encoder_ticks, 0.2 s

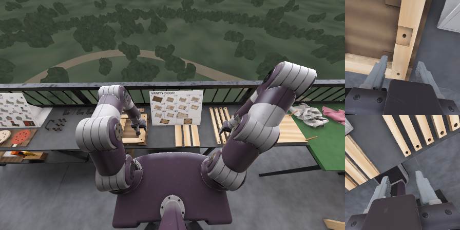R joints 35 40 3 132 4 5 -20, 303 -359 195, 1 0 -100, -33 -94 0, 53. L joints 5 33 56 80 -14 11 7, 399 231 92, 1 5 -100, -1 -100 -5, 60. Torso joints 827. Base. Camera 12 -2 908, 53 -1 -85, -3 -100 0
2451,2500,2080,3552,2097,2103,1817,53,2110,2421,2681,2954,1891,2174,2131,60,827,0,0,2048

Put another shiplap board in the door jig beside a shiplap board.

2451,2500,2081,3551,2100,2104,1814,53,1994,2401,2702,2982,1936,2148,2203,60,826,0,0,2048
